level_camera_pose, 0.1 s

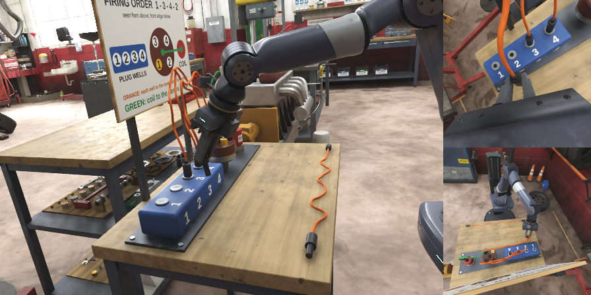R -66 249 703, -43 87 24, 58 7 81, 20. Camera 1221, -3 32 95, 99 10 0
R483562426457587524558507581020

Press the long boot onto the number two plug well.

R475563430443576533553502585000
